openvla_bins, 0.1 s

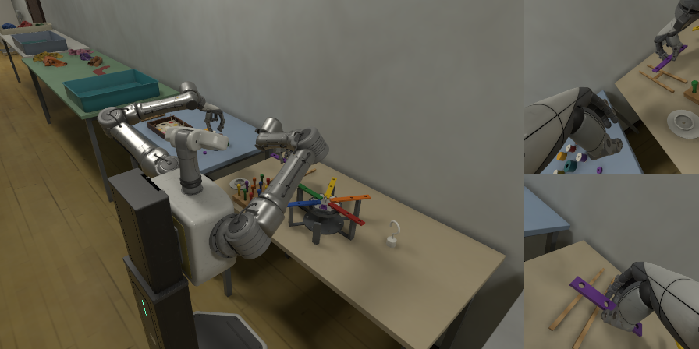R 106 -72 1674, 2 85 53, 69 -39 61, 17, tips 16 34 134, 25 67 135, 7 67 135, -11 45 61. L -228 -221 1717, 1 86 52, -79 32 -51, 28, tips 15 -28 134, 26 -73 136, 7 -73 135, -11 -43 71. Base. Camera 952, -1 -85 -52

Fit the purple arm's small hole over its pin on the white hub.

132 134 112 128 111 117 5 128 127 128 128 129 128 128 129 128 128 128 128 128 128 128 128 128 128 70 128 128 128 128 128 128 128 128 128 128 128 128 128 128 128
